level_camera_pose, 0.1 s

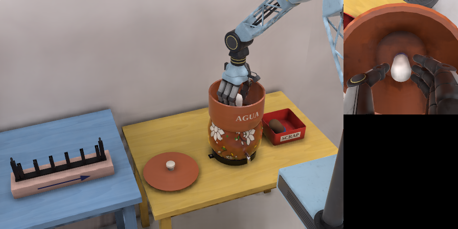R 222 1008 1467, 1 100 0, -74 1 -68, 58, tips 0 -41 176, 30 39 178, 0 40 178, -30 39 178. Camera 1286, -3 59 81, 100 5 0
R555752617501600500426501432058t500500500i500500500m500500500r500500500

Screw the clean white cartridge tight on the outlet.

R555752617501600500426501433041t500513501i500493501m500495502r500492501
